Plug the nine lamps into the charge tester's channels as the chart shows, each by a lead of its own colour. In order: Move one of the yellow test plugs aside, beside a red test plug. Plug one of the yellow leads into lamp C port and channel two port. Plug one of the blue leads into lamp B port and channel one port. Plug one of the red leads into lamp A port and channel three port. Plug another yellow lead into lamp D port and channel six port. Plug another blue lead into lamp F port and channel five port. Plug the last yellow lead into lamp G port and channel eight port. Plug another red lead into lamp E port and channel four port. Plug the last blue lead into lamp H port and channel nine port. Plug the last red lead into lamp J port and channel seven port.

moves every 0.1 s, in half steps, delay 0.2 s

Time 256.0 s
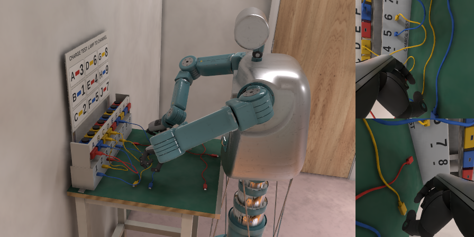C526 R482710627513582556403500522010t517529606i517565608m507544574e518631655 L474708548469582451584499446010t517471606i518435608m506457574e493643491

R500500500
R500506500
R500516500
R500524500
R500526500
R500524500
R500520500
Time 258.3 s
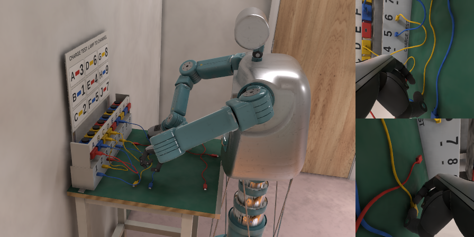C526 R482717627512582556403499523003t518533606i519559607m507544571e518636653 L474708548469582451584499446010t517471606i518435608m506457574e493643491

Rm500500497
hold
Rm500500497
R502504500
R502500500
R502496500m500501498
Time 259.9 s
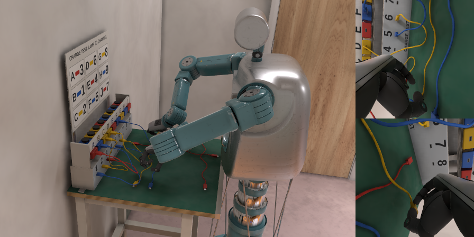C526 R482709627513582556403500522004t518533607i518559608m507545562e517631655 L474708548469582451584499446010t517471606i518435608m506457574e493643490

R510500510500502500500
R522500520500504500500
R534500528500504500500
R538500532500506500500 L500500502500498500500
R541500533500508500500 L495502507500490500500
R541502533500508500500e518494529 L489504516500482500500
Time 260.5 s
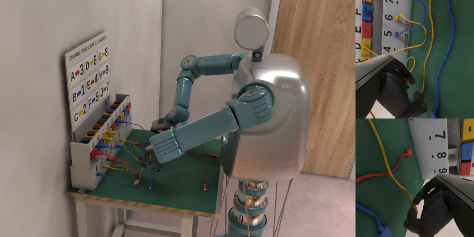C526 R488709632514582556403499525004t518533607i518559608m507545562e520631660 L474708548469582451584499446010t517471606i518435608m506457574e493644491

R539502535500506500500 L482506524500476502500
R537500534500506500500 L481508528500472502500e501512551
R534500528500506498500 L484506523502474500500
R526500522500506498500 L487504519502480500500
R514500512 L494504511500490500500
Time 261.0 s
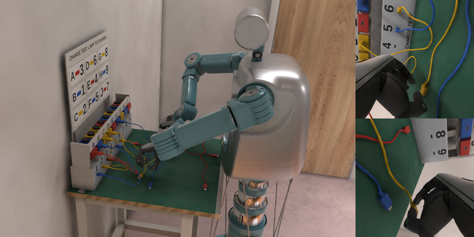C526 R498709641517582554405500531004t518533607i518559608m507545562e526630668 L470709553480582446594500465010t517471606i518435608m506457574e493647501

R505500505
R500500500502500500500 L500500500
R500500500
hold
L498504500500502500500
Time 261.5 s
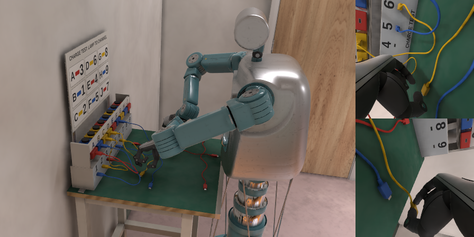C526 R500709642519582555405500532004t518533607i518559608m507545562e527631669 L470710555482582446595500469010t517471606i518435608m506457574e494648504

L496514499500506500500
L495524497500506500500
L495530497500506500500
L496528499
L498522500
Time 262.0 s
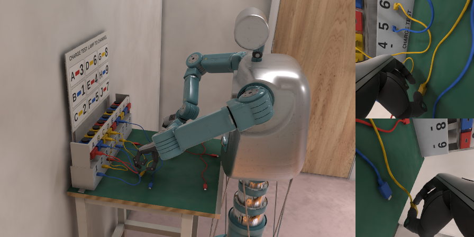C526 R500709642519582555405500532004t518533607i518559608m507545562e527631669 L469714554480582446594500465010t517471606i518435608m506457574e494649503

L500516500
L500508500
hold
Lt500498501i500502501
Lt500496501i500504501
hold
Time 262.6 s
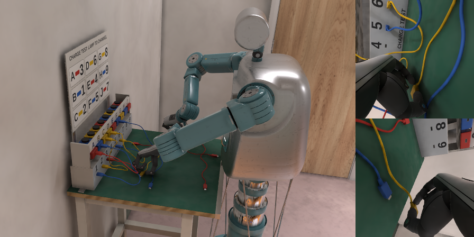C526 R500709642519582555405500532004t518533607i518559608m507545562e527631669 L468717554480582446594500465010t517471606i518435607m506457574e495650503

Lt501496500i501505500
Li501505500
Li501505500
Lt500500499i500502499
Lt501494496i501508496m500500498
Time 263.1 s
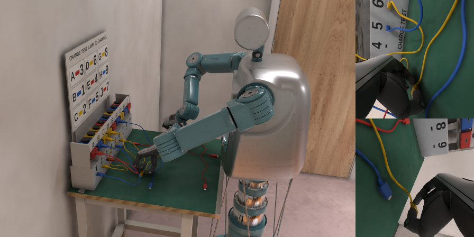C526 R500709642519582555405500532004t518533607i518559608m507545562e527631669 L468717554479582447594501465004t517466607i518439608m506457574e495650503

Lt502487492i503513492m500500497
Lt502486492i503514492m500500497
Lt502485492i503516492m500500497
Lm500500497
Lm500500497
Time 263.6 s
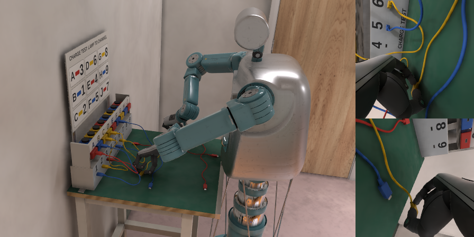C526 R500709642519582555405500532004t518533607i518559608m507545562e527631669 L468716554479582447594501465002t518466605i522440607m506456571e495650503

Lm500500497
hold
Lm500500497
hold
Lm500500497
hold
L502500498
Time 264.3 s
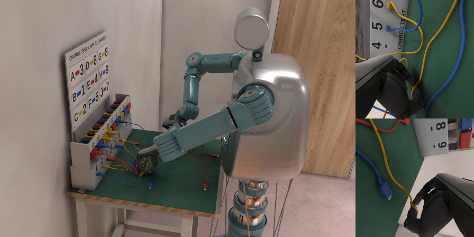C526 R500709642519582555405500532004t518533607i518559608m507545562e527631669 L468717555480582447594500465003t517466606i518440607m506456565e495650503

L502496498m500499499
L500488498
L500478498t501488493i502512493m500499499
L500474500t501492496i502508496m500499498
L500474500t501494497i502507497m500499499e492482499
L500482500
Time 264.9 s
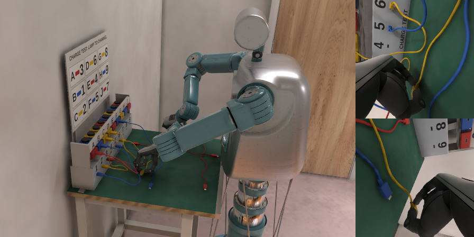C526 R500709642519582555405500532004t518533607i518559608m507545562e527631669 L468714554480582446594500465003t518466606i518440608m506455563e494649502

Li501507496
hold
hold
R503498495498494500500 L514500499500504500500
R507496493498488502500 L528498497500510502500
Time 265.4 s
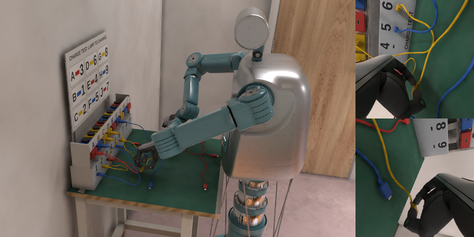C526 R500709642519582555405500532004t518533607i518559608m507545562e527630669 L468711554480582446594500465004t518467606i518441608m506455562e493647502

R510494490500482502500 L542496494498514502500
R510492488500478502500 L550492495498516502500
R510490486500472502500 L557486500498520500500
R512488486500468502500 L560476503500524500500e495492495
R511484484498466502500 L557464510500528502500t500492496i501507496e492484501
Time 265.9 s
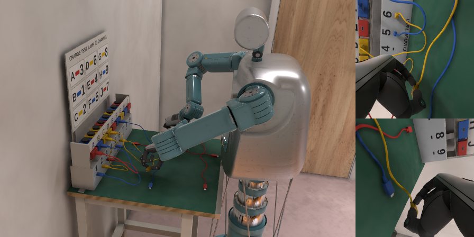C526 R502708640509582556402499518004t518533606i518559608m507545562e528629670 L477709553473581449589501455004t518467606i518441608m506455562e494648499

R509482484498464500500e521490525 L550454517498530502500t500490495i501509495e489478506
R505478485500462500500e532494533 L538442528498532500500t500489494i502510494e486470511
R506478489500462500500e537496536 L527436534498532500500t501487493i503512493e484462511
R500478488500462500500e539490535 L514432540500532500500t501491495i502509495e482456511
R496480489500462500500e541488537 L502432544500532498500t501493497i501507496e481452510
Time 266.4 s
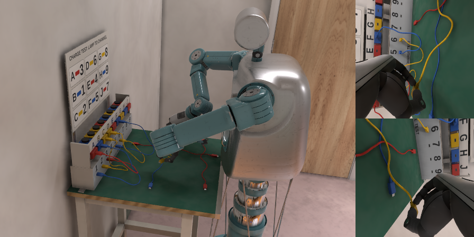C526 R503703636490582556401498486004t518533606i518559608m507545562e534626677 L490698558459581458574502433004t518467606i518441608m506455562e491641501

R488482490500462500500t500508496i502491494e545488536 L491438549500532498500t501494497e483450505
R480484491500462500500e545486534 L483446550500532500500
R470488493498462500500t500509495i502489493e544484530 L475456553500534500500
R462492493498462500500t501511495i503488493e541488525 L467464555500534500500
R454498494500462500500t501513494i503486492e534492520 L458470559500534500500t501492497
